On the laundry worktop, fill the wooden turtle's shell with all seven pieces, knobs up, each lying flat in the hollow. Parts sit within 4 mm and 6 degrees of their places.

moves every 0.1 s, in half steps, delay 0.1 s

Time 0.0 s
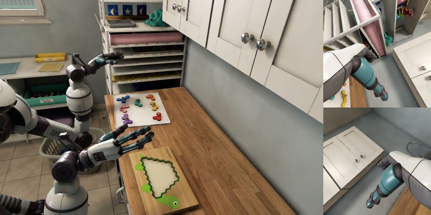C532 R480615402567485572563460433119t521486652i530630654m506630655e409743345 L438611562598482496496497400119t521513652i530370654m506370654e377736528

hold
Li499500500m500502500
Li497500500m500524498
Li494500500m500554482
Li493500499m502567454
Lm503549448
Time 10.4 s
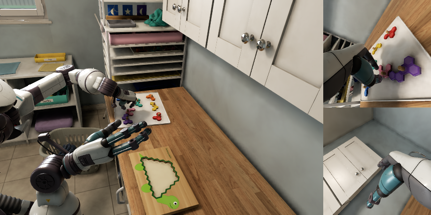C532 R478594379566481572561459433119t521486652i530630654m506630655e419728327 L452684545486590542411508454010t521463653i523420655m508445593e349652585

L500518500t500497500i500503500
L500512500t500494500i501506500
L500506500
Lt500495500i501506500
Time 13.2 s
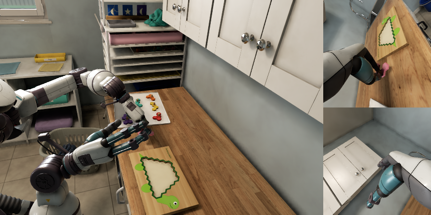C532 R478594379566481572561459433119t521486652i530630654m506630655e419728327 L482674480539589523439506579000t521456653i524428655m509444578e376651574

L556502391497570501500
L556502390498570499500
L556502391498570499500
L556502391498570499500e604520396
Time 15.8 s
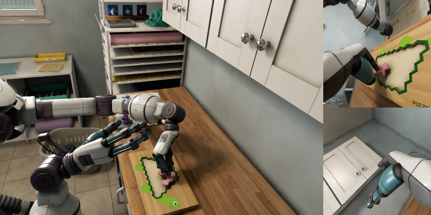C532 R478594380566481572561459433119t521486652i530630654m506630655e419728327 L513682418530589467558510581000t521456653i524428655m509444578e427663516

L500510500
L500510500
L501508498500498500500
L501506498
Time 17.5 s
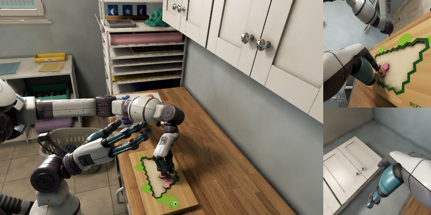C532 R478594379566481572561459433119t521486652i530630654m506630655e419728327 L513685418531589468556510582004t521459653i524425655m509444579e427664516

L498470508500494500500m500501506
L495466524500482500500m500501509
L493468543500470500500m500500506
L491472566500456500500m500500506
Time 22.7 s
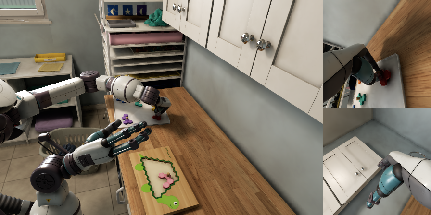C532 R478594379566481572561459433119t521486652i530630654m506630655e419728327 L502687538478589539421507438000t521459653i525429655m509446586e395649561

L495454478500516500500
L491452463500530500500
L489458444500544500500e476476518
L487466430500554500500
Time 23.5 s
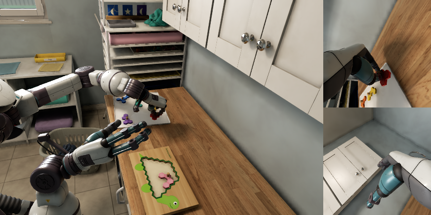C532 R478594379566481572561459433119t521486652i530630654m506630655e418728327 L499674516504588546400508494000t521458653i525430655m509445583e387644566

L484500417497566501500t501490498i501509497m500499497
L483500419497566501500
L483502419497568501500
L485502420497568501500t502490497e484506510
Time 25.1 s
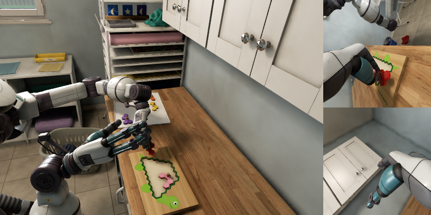C532 R478594380566481572561459433119t521486652i530630654m506630655e419728327 L489674446541589480530508595000t520458653i524430655m509444579e399656557

L495520445502544501500
L497524463502530501500
L500524480500516500500
L499522493t503494498i501506498
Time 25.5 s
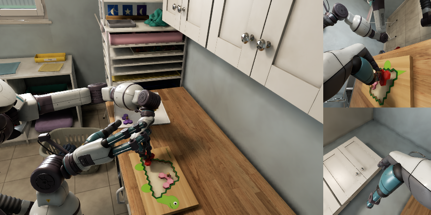C532 R478594379566481572561459433119t521486652i530630654m506630655e419728327 L488678436534589469556508583000t520458653i524430655m509444579e409660545

L498518499500502500500t503496499i500504499m500501501
L500514500m500501502
L500508500m500501503
L500504500t501495499m500500503
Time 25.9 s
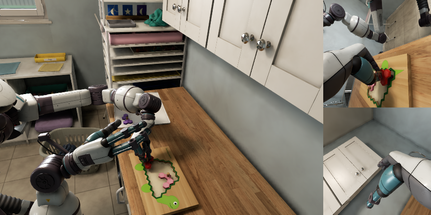C532 R478594379566481572561459433119t521486652i530630654m506630655e419728327 L488682435533589468557508582001t522458653i524429655m509445581e410663544

L500500500
hold
hold
L500500500502502501500
L500502500503508499500
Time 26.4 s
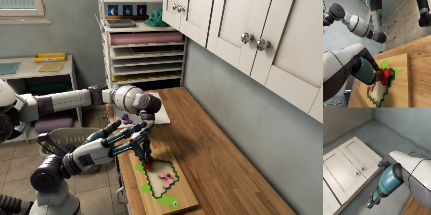C532 R478594379566481572561459433119t521486652i530630654m506630655e419728327 L488682435533589468557508582001t522458653i524429655m509445583e410663544

L503504499504510497500e509492491
L503506499504510497500
L500506500504506497500
L500510500
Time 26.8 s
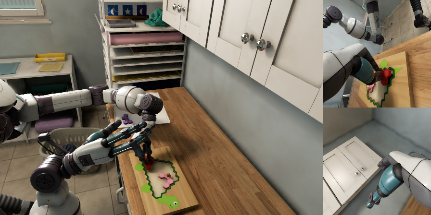C532 R478594379566481572561459433119t521486652i530630654m506630655e419728327 L488682435533589468562505578001t522458653i524429655m509445583e411662543

L500510500
L500510500
L499510502500502500500t499496499i501505498m500500501
L497508501
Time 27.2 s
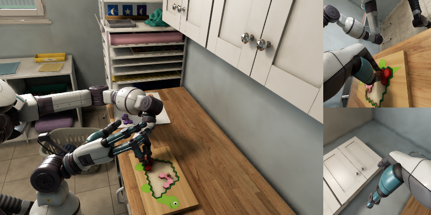C532 R478594379566481572561459433119t521486652i530630654m506630655e419728327 L488685435533589469563504578001t522458653i524429655m509445583e411663543

L497504501
L499502502
hold
hold
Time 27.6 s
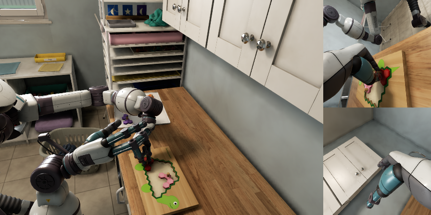C532 R478594379566481572561459433119t521486652i530630654m506630655e419728327 L488686435533589468563504577001t522458653i524429655m509445584e411664543

hold
Lt500498499i500503499
L500502500t499500500i500501500
Lt500501500i500499500
hold
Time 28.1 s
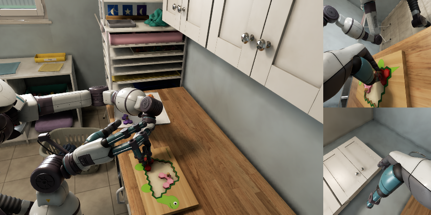C532 R478594379566481572561459433119t521486652i530630654m506630655e419728327 L488686435533589468563504577002t521459653i524428655m509445584e411664543

L500498500t500501500i500499500
L500494500t500501500i500498500
L500490500t500505500i499495500
L499486502t500505500i499493500m500500503
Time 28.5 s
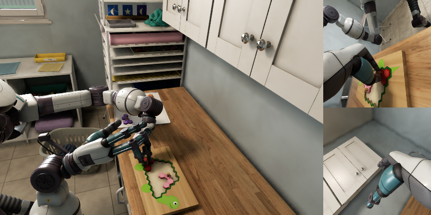C532 R478594379566481572561459433119t521486652i530630654m506630655e419728327 L488685435533589468563504577004t521460653i524427655m509445584e411664543

L498478504500498500500t500503500m500499504
L495470511500494500500m500499504e491480514
L486466533500484500500m500500503e471478537
L476466560500472500500m500500503e449480562
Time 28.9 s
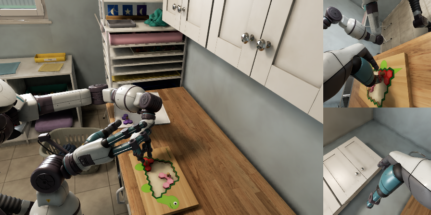C532 R478594379566481572561459433119t521486652i530630654m506630655e419728327 L487680437534589470561504579012t521464653i523420655m509444588e410662544

L466472590497456501500e415484591
L459480611497444501500m500500502e391482604
L455490625497438501500e369482609
L450496629499436502500m500501502e363482599
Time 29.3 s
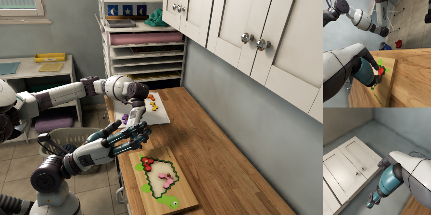C532 R478594380566481572562459433119t521486652i530630654m506630655e419728327 L480675457542589482531505595012t521464653i523420655m509444591e394657561

L452500630499434502500e357482587
L452500630500434500500e357480574
L454498631498434499500e364480558
L454500631498434499500e367484548
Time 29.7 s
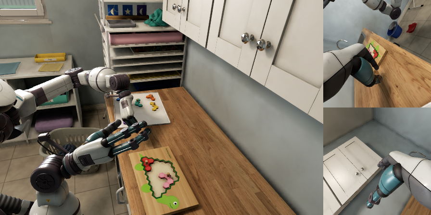C532 R478594379566481572561459433119t521486652i530630654m506630655e419728327 L470675485545589503484505599011t521464653i523420655m509445592e365653579

L457500630499432502500e379486536
L457500630499432502500e385490528
L457498630500434500500e390490521
L456500632500434500500e401490513
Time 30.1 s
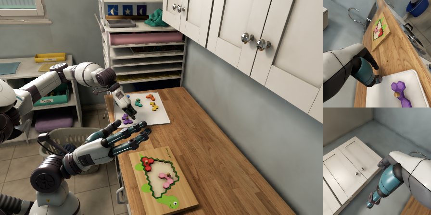C532 R478594379566481572561459433119t521486652i530630654m506630655e419728327 L461675513539590522439506579011t521464653i523420655m509445592e339650587

L457498633500432500500
L459500633500432500500
L459502633500432500500
L459502633502432501500
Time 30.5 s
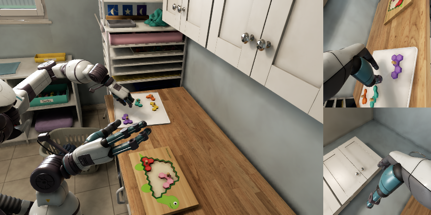C532 R478594379566481572561459433119t521486652i530630654m506630655e419728327 L451675542524590537410507542011t521464653i523420655m509445592e320649589

L459508633502432501500
L462512632502434501500
L465518621500440500500
L471520604502448501500
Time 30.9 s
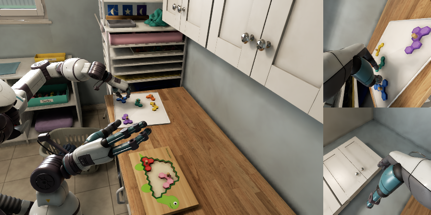C532 R478594379566481572561459433119t521486652i530630654m506630655e419728327 L442677570505590543400507496011t521464653i523420655m509445592e310649589

L478520574502462501500
L487520547502476501500
L494516522502488501500
L498510508
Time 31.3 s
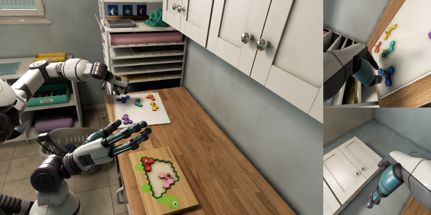C532 R478594379566481572561459433119t521486652i530630654m506630655e419728327 L437681584495590543404508472011t521464653i523420655m509445592e307649589

L502504501
hold
hold
hold
L500508500
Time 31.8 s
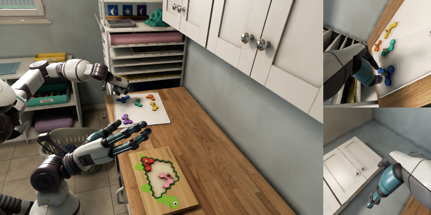C532 R478594379566481572561459433119t521486652i530630654m506630655e419728327 L437682584494590544405507471011t521464653i523420655m509445592e307649589

L502516501
L502522501
L500524500
L500524500
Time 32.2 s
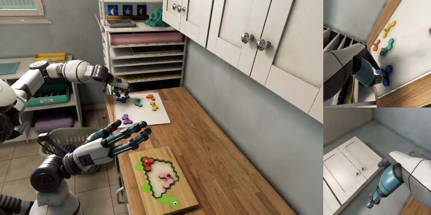C532 R478594379566481572561459433119t521486652i530630654m506630655e419728327 L438685584494590543404507471011t521464653i523420655m509445592e307649589

L500520500t500498500i500503500
L500512500t500494500i501506500
L500506500i501506500
Lt500495500i501507500
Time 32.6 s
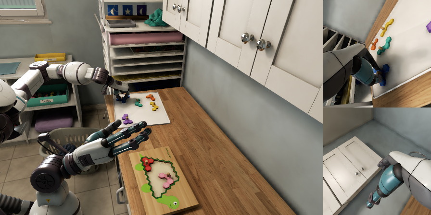C532 R478594379566481572561459433119t521486652i530630654m506630655e419728327 L438688584494590544404507471006t521461653i524424655m509445592e306649589

Lt500495500i501506500
Lt500495500i501506500
Lt500498499i500503499
Lt501495498i501507497m500500498
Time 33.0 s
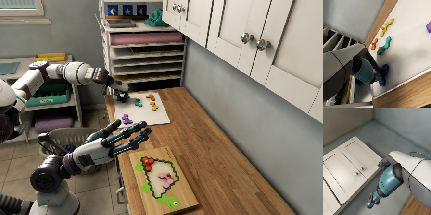C532 R478594379566481572561459433119t521486652i530630654m506630655e419728327 L438688584494590544404507471000t521458654i524428656m509445592e306649589

Lt501491497i501510496m500501496
Lt501490497
L500490500t501490497m500500496
L501480498m500500496
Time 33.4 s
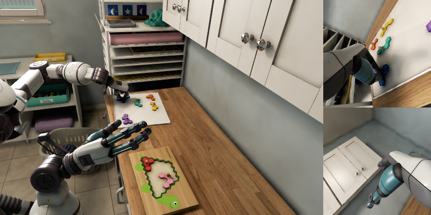C532 R478594379566481572561459433119t521486652i530630654m506630655e419728327 L438689584494590543404507471000t521457653i524430655m509446589e306649589

L502466490500502500500m500500496
L508458479500504500500m500500496
L517452455500510500500
Re500500500 L527454429500514500500m500500496e543496503
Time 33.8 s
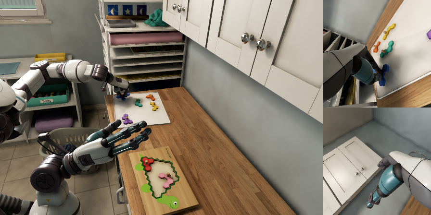C532 R478594379566481572561459433119t521486652i530630654m506630655e419728327 L439681582495590544404508473000t521457653i524429655m509446584e308649589

L535462402502520501500
L544472384500524500500
L547488372499528502500m500499498
L546496374500528500500e585500494
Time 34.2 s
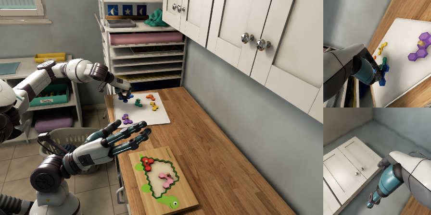C532 R478594379566481572561459433119t521486652i530630654m506630655e419728327 L447674560502590544401508488000t521457653i524429655m509446580e319649589

L547500372500528500500e588498491
L547500372498526499500e593498486
L546502369497528501500
L547500372500528500500
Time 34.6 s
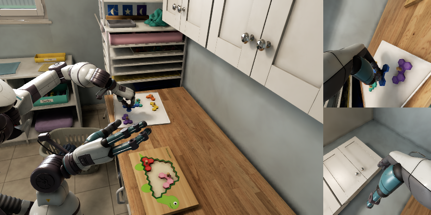C532 R478594379566481572561459433119t521486652i530630654m506630655e419728327 L457674533510590543401507508000t521457653i524429655m509445579e338649588

L547502372500528500500e599500474
L547502372498528499500
L547500372498528499500
L546498374498528499500
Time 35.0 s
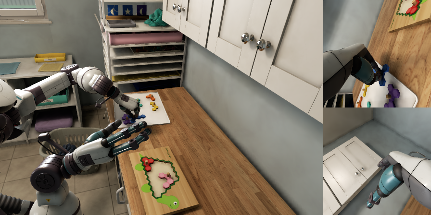C532 R478594379566481572561459433119t521486652i530630654m506630655e419728327 L467674506518590540404507528000t521457653i524429655m509445579e359649582

L547498372500528500500e597498453
L547500372500528500500e596496446
L549500373498528499500e592496441
L546502374498528499500
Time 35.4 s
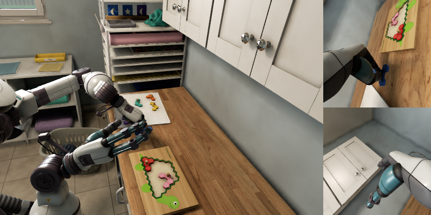C532 R478594379566481572561459433119t521486652i530630654m506630655e419728327 L477674479526590536412507546000t521457653i524429655m509445579e381649571

L546500374498528499500
L547500372498528499500e582502430
L548502375498528499500e577500426
L547502376499528497500e574504422
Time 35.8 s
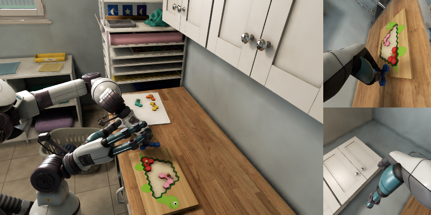C532 R478594380566481572561459433119t521486652i530630654m506630655e419728327 L487674452532590530423507563000t521457653i524429655m509445579e399650557

L542508387499524497500e562506430
L536514404498520499500
L527518433498516499500
L517526459498510499500
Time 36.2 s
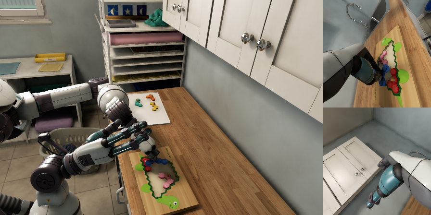C532 R478594379566481572561459433119t521486652i530630654m506630655e419728327 L495676430536590524434507575000t521457653i524429655m509445579e413650541

L510522483499506497500
L503522495
L499516502
L499512502t502490497
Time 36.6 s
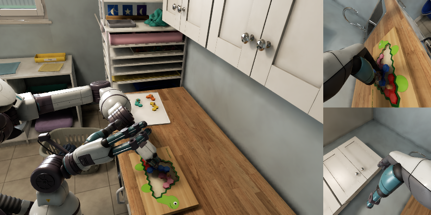C532 R478594379566481572561459433119t521486652i530630654m506630655e418728327 L497681426538590522437507577000t521457653i524429655m509445579e416653537

hold
hold
hold
hold
L499502502500496500500
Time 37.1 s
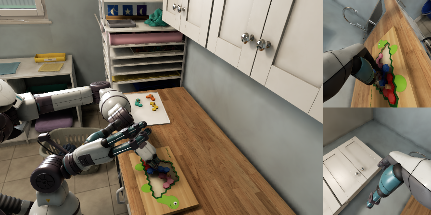C532 R478594379566481572561459433119t521486652i530630654m506630655e418728327 L497682426538590522437508577000t521457653i524429655m509445579e415655538

L501504503501494498500
L502506501501494498500
L502506501501496498500
L500508500
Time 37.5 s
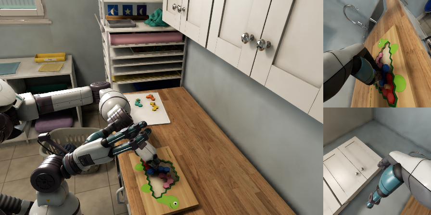C532 R478594379566481572561459433119t521486652i530630654m506630655e418728327 L497683426538589524434508575000t521457653i524429655m509445579e416655537

L499510502
L499510502
L500510500
L496508498500504500500
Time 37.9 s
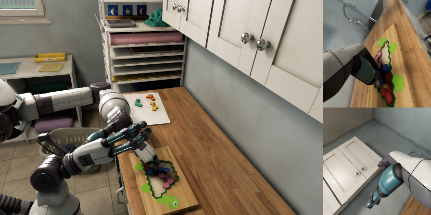C532 R478594379566481572561459433119t521486652i530630654m506630655e418728327 L497684426538589524434508575000t521457653i524429655m509445579e415656537

L494506499500508500500
L495504502500508500500
hold
hold
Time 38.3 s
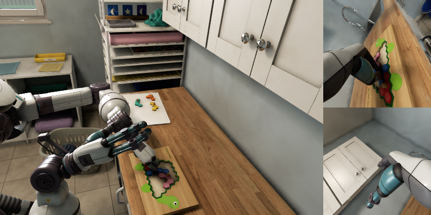C532 R478594379566481572561459433119t521486652i530630654m506630655e418728327 L496686426539589523437508577000t521457653i524429655m509445579e415657539

hold
Lt501495499i501505499
L500502500t500499500i500500501
Lt500501500i500499500
hold
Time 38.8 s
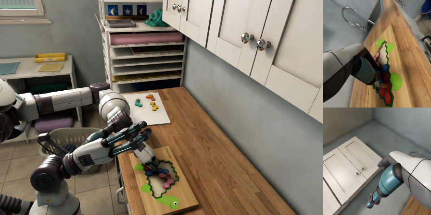C532 R478594379566481572561459433119t521486652i530630654m506630655e418728327 L496686426539589523437508577001t521457653i524428656m509445579e414657539

L500498500t500501500i500499499
L500496500t500501500e501490503
L500490500t500505500i499495500m500500501
L500484500t500506500i499493500m500502504
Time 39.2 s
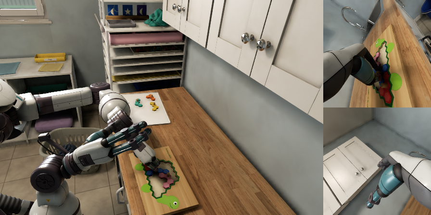C532 R478594379566481572561459433119t521486652i530630654m506630655e419728327 L496686426539589522437508577003t521459653i524427655m509445579e415657539

L498474504500498500500m500501509
L495470511500492500500t501501500m500499506
L486466531500482500500m500500504
L477466553500470500500t500499500m500500503
